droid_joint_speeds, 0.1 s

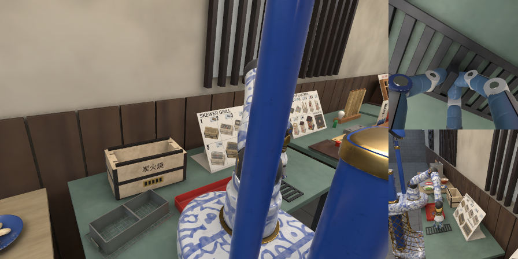R joints 39 52 -30 102 41 37 -93, 287 -414 25, 0 -1 -100, 100 1 0, 5, tips 0 -17 145, 6 5 145, -4 5 145. Torso joints 576. Base. Camera -251 401 625, 77 -51 -38, -54 -84 5

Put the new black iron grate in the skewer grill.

[-0.07, -0.17, -0.09, 0.05, -0.10, 0.11, 0.07, 0.86, 0.000, 0.000, 0.000, 0.000, 0.000, 0.000, 0.000, 0.000, 0.000, 0.000, 0.000, 0.000, 0.00]
